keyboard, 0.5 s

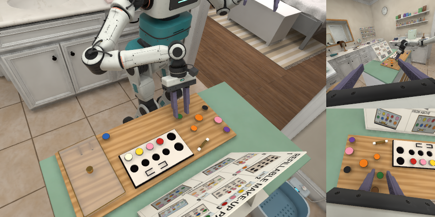R 142 650 528, 19 91 -37, -88 0 -47, 42. L 493 367 976, -28 19 -94, -96 2 29, 128. Base. Camera 706, 8 76 64, 99 -10 0

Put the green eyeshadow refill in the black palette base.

R> a1 f18 w1
